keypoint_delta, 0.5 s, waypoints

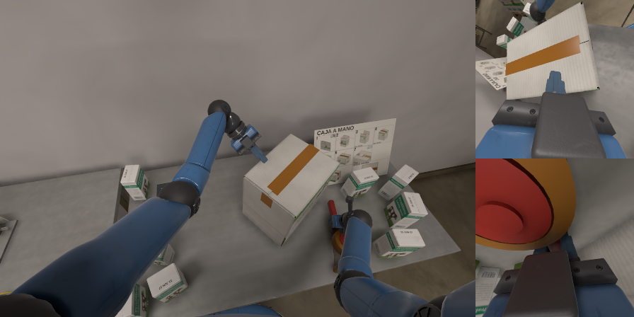R 434 956 394, 1 94 35, -100 0 4, 26. L 91 614 489, 67 67 -32, -74 53 -43, 0. Base. Head 0 52. Camera 976, 0 78 62, 100 0 0

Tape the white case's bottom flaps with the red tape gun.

R500503500527500497469500500 L501501501500499500500499501 B500500500
